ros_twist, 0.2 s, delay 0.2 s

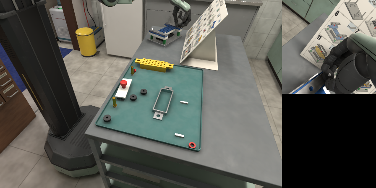R 568 515 969, 0 1 -100, 99 11 0, 13, tips 7 38 147, 31 66 148, 10 75 150, -13 51 67. Camera 703 -604 1370, -24 70 -68, 94 34 1

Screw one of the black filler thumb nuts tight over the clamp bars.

twist: {linear: {x: -0.003, y: 0.001, z: 0.001}, angular: {x: 0.00, y: 0.00, z: 0.00}}
gripper: {position: 0.001}
thumb: {thumb_x: 0.005, thumb_y: 0.001, thumb_z: -0.001}
index: {index_x: 0.000, index_y: 0.000, index_z: 0.000}
middle: {middle_x: 0.000, middle_y: 0.000, middle_z: 0.000}
ring: {ring_x: 0.000, ring_y: 0.000, ring_z: 0.000}
